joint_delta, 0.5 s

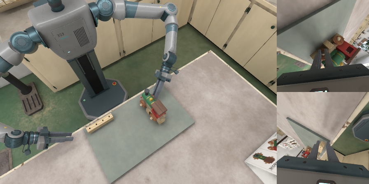R joints 46 77 -63 111 -63 42 89, 536 -309 75, 27 72 -64, -91 -2 -41, 30. L joints 53 70 -73 110 107 -28 -88, 597 261 69, 42 -71 -57, 81 0 59, 14. Torso joints 803. Base. Camera 937 -65 1008, -40 24 -88, 55 83 -3

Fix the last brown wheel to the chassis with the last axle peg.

R500500500499501500499500 L503498497503487502515486 B500500500
